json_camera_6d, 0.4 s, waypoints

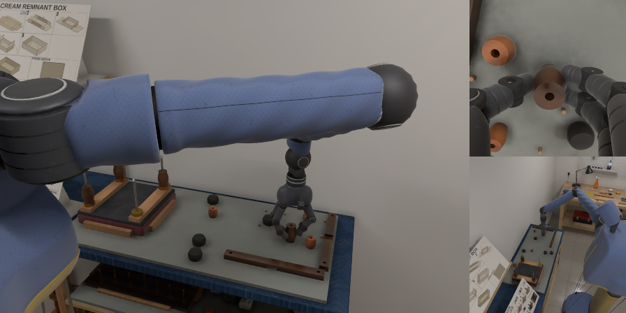R 186 242 1269, -1 91 42, -100 0 -4, 28, tips 0 -26 176, 15 24 177, -15 25 178. Base. Camera 801, 1 -91 -41
{"arm": {"position": [0.186, 0.242, 1.269], "rotation": [0.036, 0.416, -0.909, -0.999, 0.003, -0.038], "gripper": 0.028, "thumb": [0.000, -0.026, 0.176], "index": [0.015, 0.024, 0.177], "middle": [-0.015, 0.025, 0.178]}, "base": [0.000, 0.000, 0.000]}

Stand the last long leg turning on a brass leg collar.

{"arm": {"position": [0.046, 0.176, 1.262], "rotation": [0.036, 0.416, -0.909, -0.999, 0.004, -0.038], "gripper": 0.013, "thumb": [0.000, -0.016, 0.173], "index": [0.015, 0.016, 0.175], "middle": [-0.015, 0.016, 0.175]}, "base": [0.000, 0.000, 0.000]}
